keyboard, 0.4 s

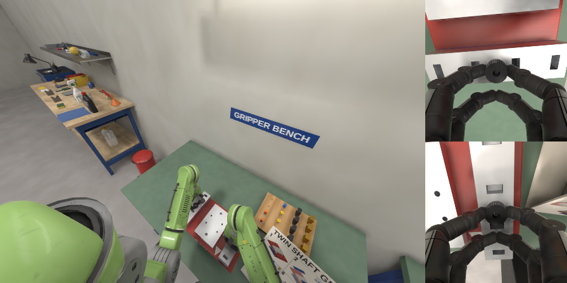R 95 756 199, 0 100 0, 77 0 -64, 20, tips 18 -18 145, 18 19 145, -18 5 141, -18 -5 141. L -105 756 378, 0 100 0, -69 0 -72, 21, tips 19 18 146, 18 -19 146, -18 -5 142, -18 5 142. Base. Camera 896, 0 64 77, 100 0 0

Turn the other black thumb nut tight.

R> a5 w13 e49 x14 thumb 1 -3 2 index 0 3 3 middle 0 3 2 ring 0 -3 2 L> d14 w4 e49 x15 thumb 0 2 2 index 0 -2 2 middle 0 -4 3 ring 0 4 3
